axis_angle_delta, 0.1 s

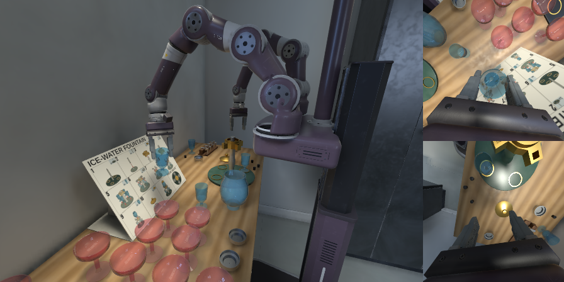R 359 -295 236, -1 0 -100, 75 66 -1, 67. L 444 265 240, -19 16 -97, 60 80 1, 53. Base. Camera -31 761 507, 45 -84 -30, -88 -48 1

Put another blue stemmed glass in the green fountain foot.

right position: 0.0 0.0 0.0
left position: 0.2 -5.9 -1.7; rotation: 0.04 0.10 0.99 11.6; gripper: 4.4
base: 0.0 0.0 0.0
